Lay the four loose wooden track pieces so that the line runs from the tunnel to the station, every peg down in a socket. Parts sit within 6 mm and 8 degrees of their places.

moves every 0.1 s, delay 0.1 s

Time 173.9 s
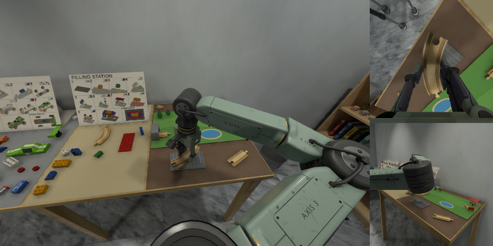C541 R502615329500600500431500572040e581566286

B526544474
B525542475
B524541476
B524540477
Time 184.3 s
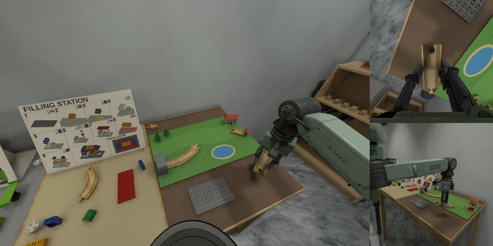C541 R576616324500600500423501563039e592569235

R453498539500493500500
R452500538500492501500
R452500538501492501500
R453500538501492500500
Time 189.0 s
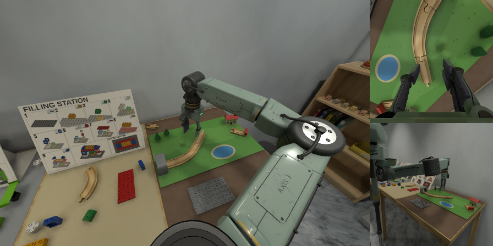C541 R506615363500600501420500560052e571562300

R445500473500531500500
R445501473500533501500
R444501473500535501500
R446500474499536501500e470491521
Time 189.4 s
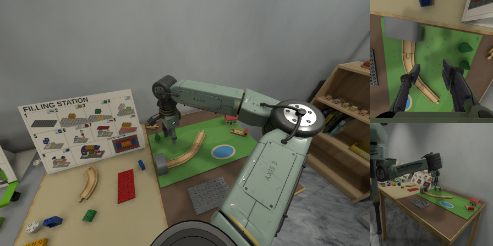C541 R482615352501600501456500590052e562555307

R444500473499538501500e467499525
R445500474500539501500e465503525
R444500473500539501500e460503525
R445500474500538501500e457498521
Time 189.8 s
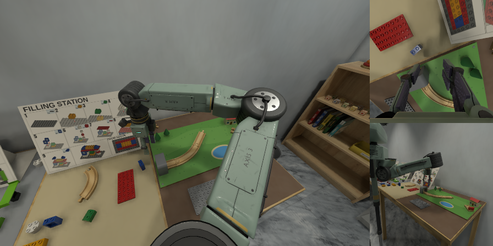C541 R458615340501600500512500599052e547552317

R445500474500537500500e454502521
R445500473500537500500e450501518
R446500474500534501500e449497513
R446500474500531501500e448504512
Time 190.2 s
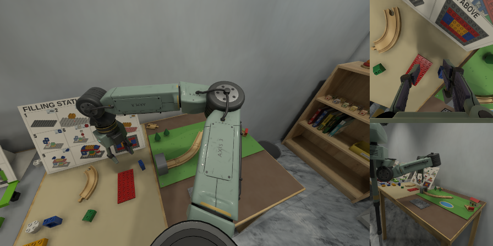C541 R434615329501600500562499578052e526552326

R445501473500529501500e445505509
R446502474500526501500
R452510477500522501500
R465525483500516500500
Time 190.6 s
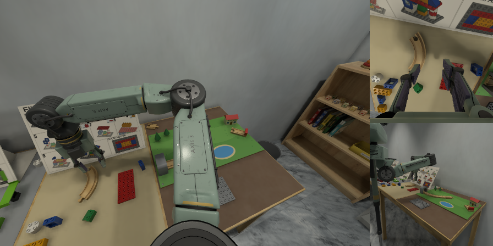C541 R410616317500600500589500547052e502553329

R480531491500509501500
R492526496
R499517499500501501500
R501510500
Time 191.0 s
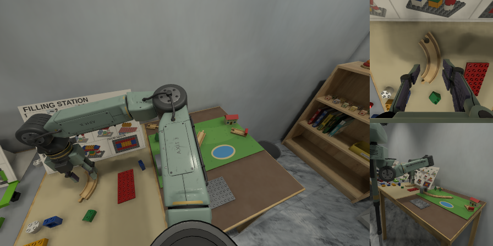C541 R402627313500600500593500536052e491556330

R501505501
hold
hold
hold
hold
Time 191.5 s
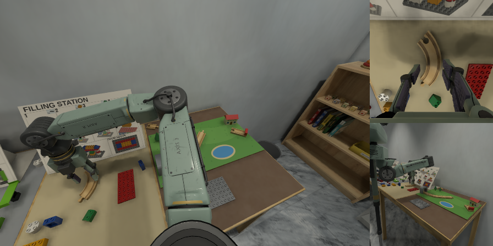C541 R402629313500600500593500536052e491557330

hold
R501505502
R503509504501499500500
R503512504
R501513502
R500511500
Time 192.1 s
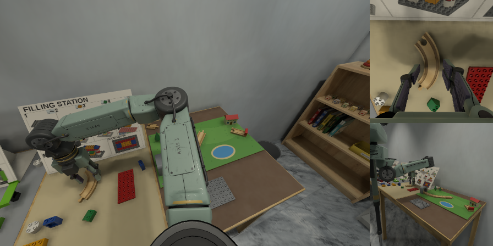C541 R403632315500600500593500536052e491559330

R500507500
R500503500
hold
hold
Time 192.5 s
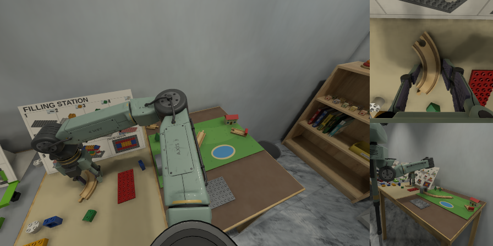C541 R403636315500600500593500536052e491560331

R500500500500500500476
hold
hold
hold
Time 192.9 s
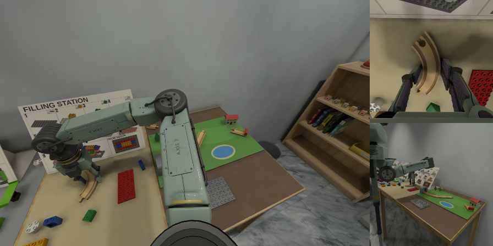C541 R403636315500600500593500536045e491560331

hold
hold
hold
hold
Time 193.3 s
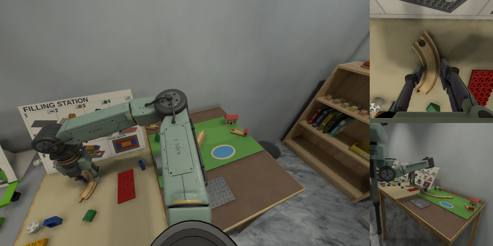C541 R403636315500600500593500536039e491560331

hold
hold
R500487500
R501472500
R507458504500497500500
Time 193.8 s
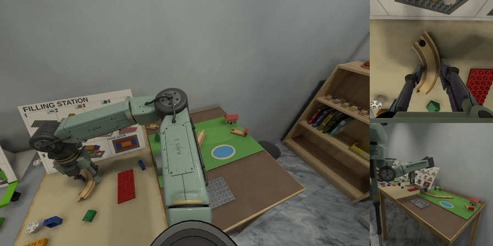C541 R403632315500600500593500536039e491559330

R516454509499493500500
R532465518499489500500
R546482525500486499500e547500500
R553494530500484499500
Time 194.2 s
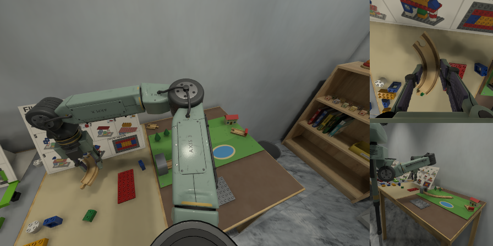C541 R414616320499600500588501548039e501552329

R554499531500482499500
R554500530500480499500
R555501530500479499500
R555501530500478499500
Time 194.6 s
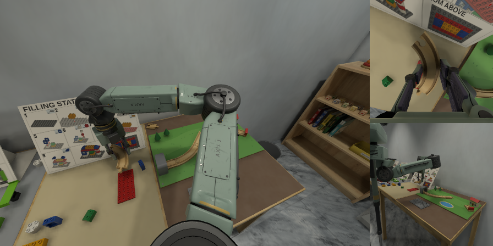C541 R437615334499600500571500571039e525555327

R554501530500477499500
R553500530500476500500
R554500531500476500500
R555500531500476499500
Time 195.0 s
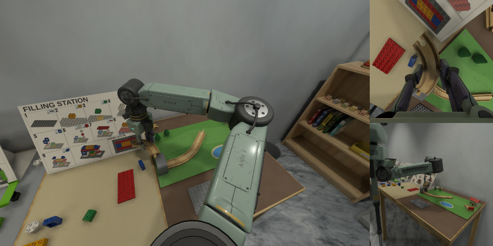C541 R461615347499600500542500591039e545561321

R555500530500476499500
R554500530500476499500
R553500530501477499500
R554500530501479500500
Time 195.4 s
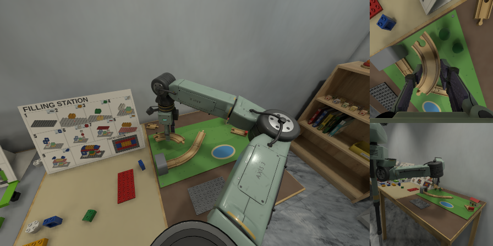C541 R485615360500600499508501600039e559566313

R556500531500480500500
R555500531500481499500
R554500530501483499500
R550500527501486499500
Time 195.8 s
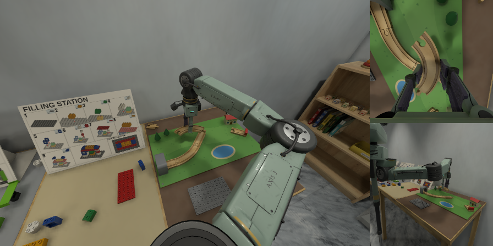C541 R509615373500600499479500598039e567569307

R544501525501489499500
R534502520501493499500
R520503512500497500500
R510503507
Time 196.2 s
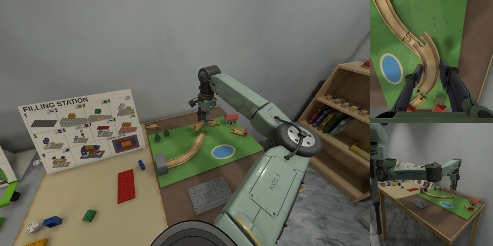C541 R526615383500600500466500594039e569570305

R503503503
R500502501
R500501500
hold
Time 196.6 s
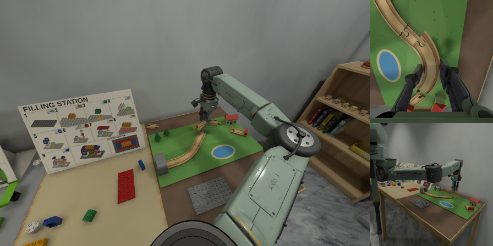C541 R528617384500600500465500594039e569571305

hold
hold
R508502508
R517504517
R521509521
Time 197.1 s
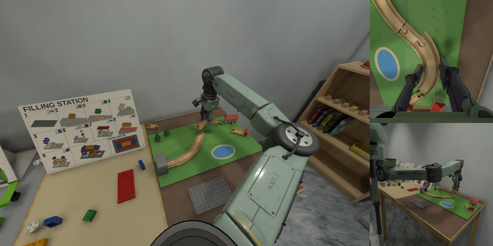C541 R530617386500600499465500594039e568571305

R521513521501499499500
R516517516
R509519509
R504520504
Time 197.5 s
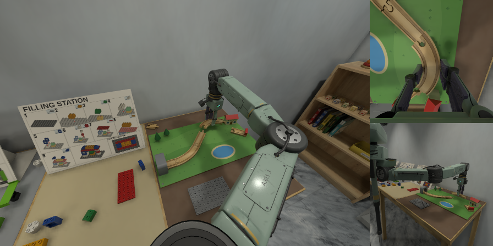C541 R538623394500600500464500593039e565573309

R501518501
R500515500
R500512500
R501509500
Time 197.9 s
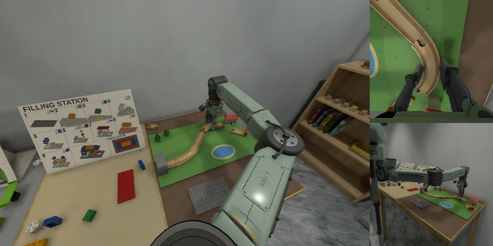C541 R538631395500600500464500593039e566577309

R500507500
hold
R499502499
hold
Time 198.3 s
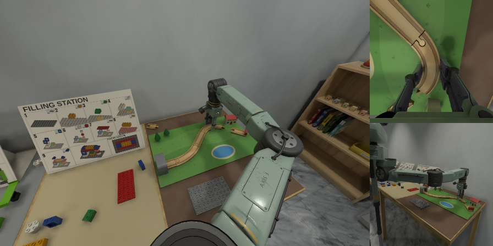C541 R538633395500600500464500593039e566579309

R500501500
hold
hold
hold
R500501500500500500510
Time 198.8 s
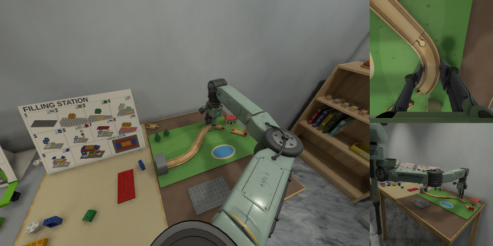C541 R538633394500600500464500593039e566579309

R500501500500500500509
hold
hold
hold
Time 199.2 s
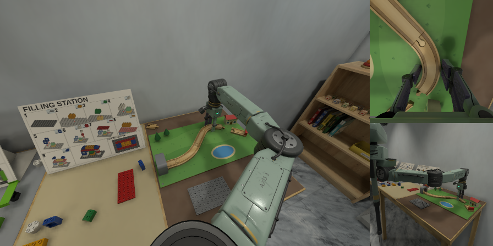C541 R538634394500600500464500593048e566579309

hold
R500493500
R500481500
R494469499500506500503e497489502
R483459497500516500503
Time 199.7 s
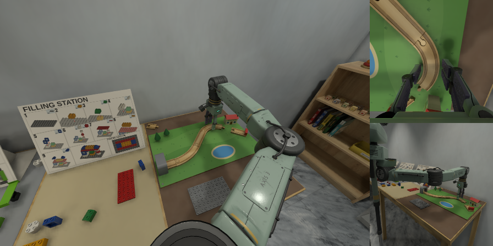C541 R538628394500600500465500594048e566577309

R471464496500527500500
R462478495500537500500
R460493494499542500500
R461499494499544500500
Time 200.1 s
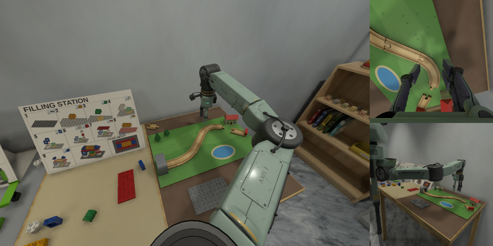C541 R525616393500600501509499600051e563571311

R464500494499544499500
R466500495499544499500
R467500495499544499500
R468500495498544499500
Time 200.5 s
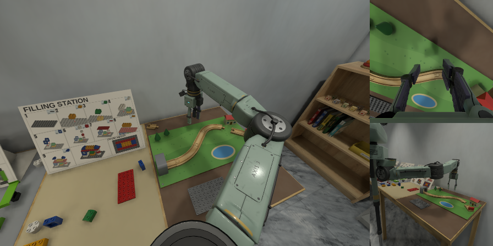C541 R510616390501600499568500573051e557569315

R469500495498544499500
R470500495498543499500
R470500495497543500500
R470500495497544500500
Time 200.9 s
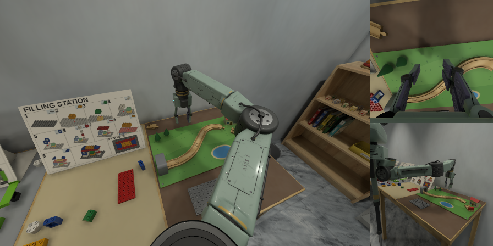C541 R496616388501600495599500517051e550567319

R469500496497545500500
R468500497498544501500
R469500498498543501500
R467500498498544501500e488502506
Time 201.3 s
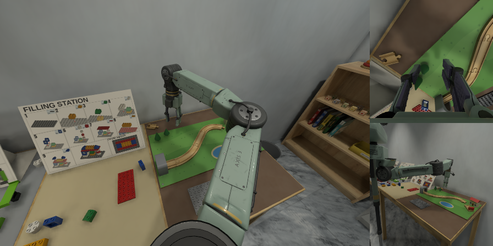C541 R483616386496600492588500453051e544566323

R466500500499544502500
R465500503500544502500
R463499509499544501500
R462500516499544501500
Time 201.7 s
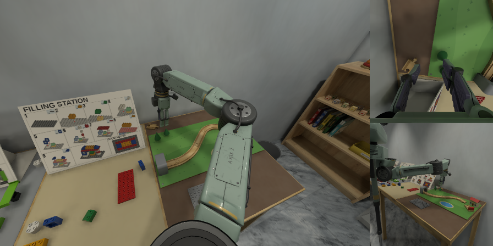C541 R467616387489599495541500409051e538566325

R465506522500539500500
R469515525501531500500
R478521521501520500500
R489522512
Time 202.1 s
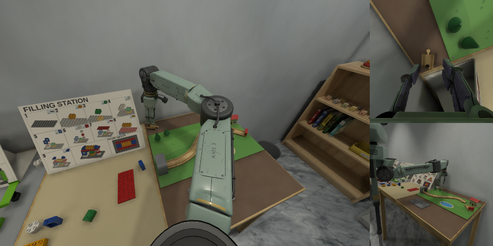C541 R453620396488599501489500401051e524565330

R497517504501502500500
R500510501
R500504500
hold
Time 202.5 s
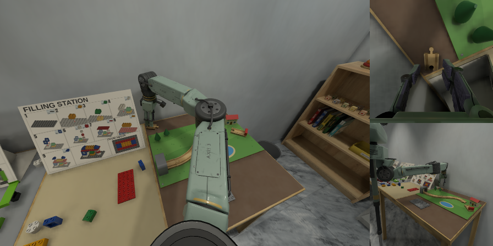C541 R451626398488599502485500401051e520568332

hold
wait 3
R501508500499499501500
R501514500
R501513500
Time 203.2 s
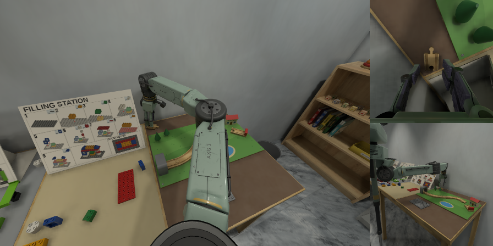C541 R451628398488599502486500401051e521569332

R500509500
R500509500
R500511500
R500510500
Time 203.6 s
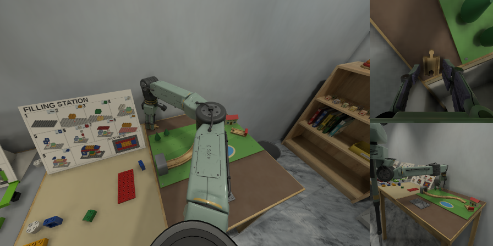C541 R451633398487599501486499401051e521572332

R500507500
hold
hold
R500500500500500500477
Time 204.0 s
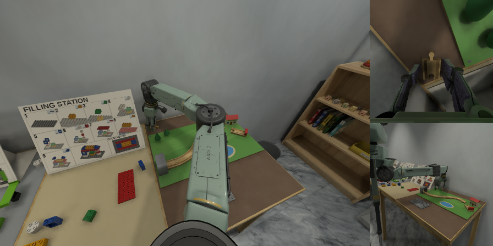C541 R451636398487599501486499401051e521573332

hold
hold
hold
hold
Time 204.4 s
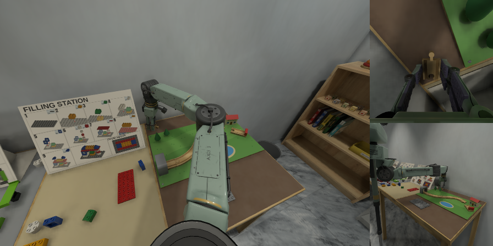C541 R451636398487599501486499401039e521573332

hold
hold
hold
hold
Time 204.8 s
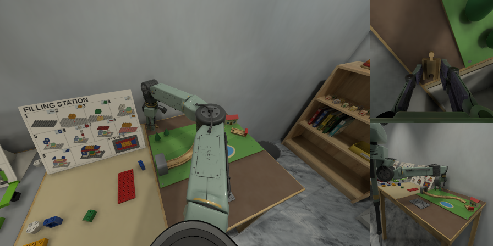C541 R451636398487599501486499401039e521573332

hold
R500487500
R502473500
R508459499
R518454497500502500500
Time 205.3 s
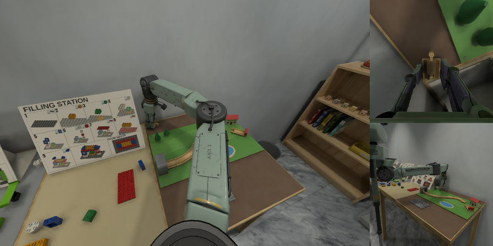C541 R452628398488599501486500401039e521571332

R535465495500503500500
R551482493500504500500
R560494493499505500500
R562499492499505500500
